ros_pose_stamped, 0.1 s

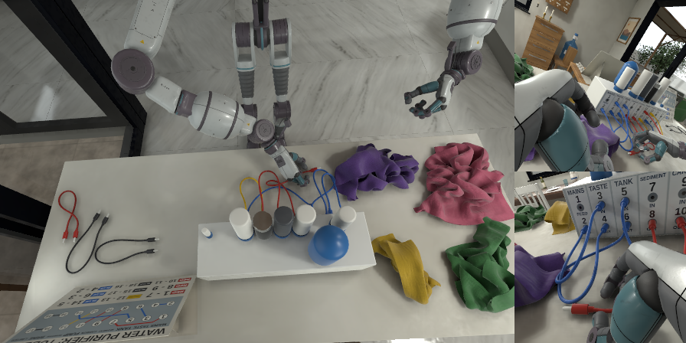R 616 129 3, -2 68 -73, 100 2 0, 11, tips 24 36 133, 26 81 135, 8 54 93. L 476 479 188, 8 -90 -43, -98 -1 -18, 11, tips 24 -36 133, 26 -81 135, 9 -55 93. Base. Camera 1055 -42 970, -43 -2 -90, 6 100 -5
right_pose: {position: {x: 0.6157, y: 0.1295, z: 0.0028}, orientation: {x: -0.651, y: -0.665, z: -0.255, w: 0.263}}
right_gripper: {position: 0.0114}
right_thumb: {thumb_x: 0.0241, thumb_y: 0.0355, thumb_z: 0.1333}
right_index: {index_x: 0.0259, index_y: 0.0806, index_z: 0.1352}
right_middle: {middle_x: 0.0083, middle_y: 0.0540, middle_z: 0.0926}
left_pose: {position: {x: 0.4761, y: 0.4793, z: 0.1882}, orientation: {x: 0.564, y: -0.629, z: 0.430, w: 0.319}}
left_gripper: {position: 0.0111}
left_thumb: {thumb_x: 0.0243, thumb_y: -0.0361, thumb_z: 0.1331}
left_index: {index_x: 0.0259, index_y: -0.0805, index_z: 0.1351}
left_middle: {middle_x: 0.0088, middle_y: -0.0546, middle_z: 0.0930}
base: {forward: 0.0000, left: 0.0000, turn_left: 0.000}

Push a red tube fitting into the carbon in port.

right_pose: {position: {x: 0.6155, y: 0.1294, z: -0.0032}, orientation: {x: -0.651, y: -0.664, z: -0.256, w: 0.263}}
right_thumb: {thumb_x: 0.0237, thumb_y: 0.0352, thumb_z: 0.1331}
right_index: {index_x: 0.0254, index_y: 0.0812, index_z: 0.1356}
right_middle: {middle_x: 0.0082, middle_y: 0.0539, middle_z: 0.0926}
left_pose: {position: {x: 0.4761, y: 0.4790, z: 0.1888}, orientation: {x: 0.563, y: -0.629, z: 0.430, w: 0.319}}
left_gripper: {position: 0.0113}
left_thumb: {thumb_x: 0.0243, thumb_y: -0.0360, thumb_z: 0.1331}
left_index: {index_x: 0.0255, index_y: -0.0804, index_z: 0.1351}
left_middle: {middle_x: 0.0088, middle_y: -0.0546, middle_z: 0.0931}
base: {forward: 0.0000, left: -0.0001, turn_left: 0.000}
